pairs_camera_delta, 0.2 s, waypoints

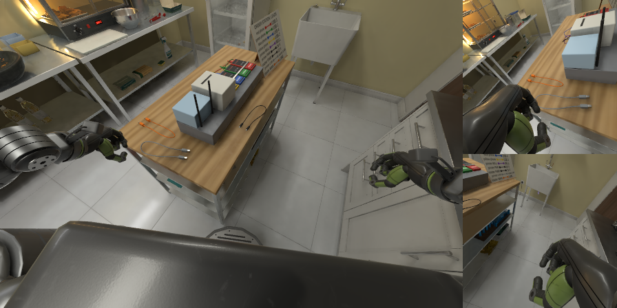R 401 59 446, -23 41 88, 53 -71 46, 9, tips 18 29 106, 18 64 108, 7 43 74, -10 40 66, -22 39 59. L -335 -7 494, 24 47 85, 32 79 -52, 9, tips 18 -30 106, 18 -64 108, 6 -43 74, -10 -40 66, -22 -40 59. Base. Head 7 57. Camera 605, 0 -55 -84

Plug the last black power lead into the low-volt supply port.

R: position x=+9 y=-1 z=+4 rotation rx=+0.2 ry=-0.7 rz=+0.0 grip=+1 thumb thumb_x=+0 thumb_y=-1 thumb_z=+0 index index_x=+0 index_y=+0 index_z=+0 middle middle_x=+0 middle_y=+0 middle_z=+0 ring ring_x=+1 ring_y=+0 ring_z=+0 little little_x=+0 little_y=+0 little_z=+0 | L: position x=+9 y=-3 z=-2 rotation rx=+0.0 ry=-0.1 rz=-0.1 grip=-1 thumb thumb_x=+0 thumb_y=-1 thumb_z=+0 index index_x=-1 index_y=+1 index_z=+0 middle middle_x=+0 middle_y=+0 middle_z=+0 ring ring_x=+0 ring_y=+0 ring_z=+0 little little_x=+0 little_y=+0 little_z=+0 | base forward=+46 left=-68 turn_left=+7.5
